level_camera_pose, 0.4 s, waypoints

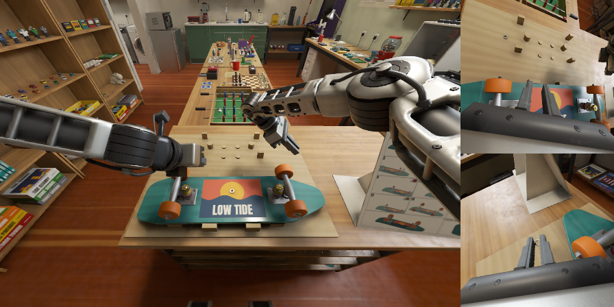R 222 360 381, 73 64 -23, -31 0 -95, 12. L -91 326 294, 29 78 56, 96 -24 -17, 19. Base. Head 0 45. Camera 473, 0 71 71, 100 0 0
R555590345573564477469500405012 L477581324529578556596476483019 B500500500 E500500

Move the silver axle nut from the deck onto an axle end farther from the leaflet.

R555590345573565477469500405000 L488584319505550586600496497019 E499500
